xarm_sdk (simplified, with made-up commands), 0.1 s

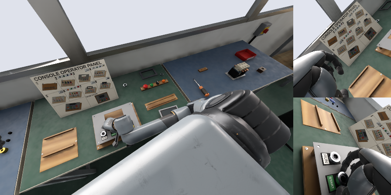R 375 34 56, 2 -1 -100, 82 58 1, 19, tips 17 22 108, 26 70 109, 6 44 75, -13 40 67. L 419 392 291, 0 0 -100, -91 42 0, 19, tips 18 -21 108, 26 -70 109, 6 -44 75, -13 -40 67. Base. Head -33 57. Camera 108 -39 715, 45 -29 -84, -54 -84 0
right.set_servo_cartesian([374.9, 33.8, 56.5, 179.5, 1.1, 125.3])
right.set_gripper_position(168)
right.move_thumb(17.1, 21.6, 107.5)
right.move_index(26.1, 70.3, 109.5)
right.move_middle(5.6, 43.9, 74.7)
right.move_ring(-13.1, 40.5, 66.7)
left.set_servo_cartesian([419.2, 392.5, 291.0, -180.0, 0.0, -114.6])
left.set_gripper_position(168)
left.move_thumb(17.8, -21.5, 108.1)
left.move_index(26.1, -70.4, 108.7)
left.move_middle(5.6, -43.6, 74.6)
left.move_ring(-13.1, -40.4, 66.6)
base.move(0.0, 0.0, 0.0)
head.move(-32.7, 57.3)

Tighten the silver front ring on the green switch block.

right.set_servo_cartesian([376.5, 36.8, 57.4, 179.2, 0.1, 154.3])
right.move_thumb(17.2, 21.7, 107.5)
right.move_index(25.8, 71.0, 109.2)
right.move_middle(5.6, 43.9, 74.8)
right.move_ring(-13.3, 40.5, 66.2)
left.set_servo_cartesian([419.4, 393.1, 290.7, -180.0, 0.0, -114.6])
left.set_gripper_position(172)
left.move_thumb(18.3, -21.6, 108.1)
left.move_index(26.2, -70.3, 108.7)
left.move_middle(5.6, -44.0, 74.3)
left.move_ring(-13.2, -40.4, 66.7)
head.move(-32.6, 57.3)
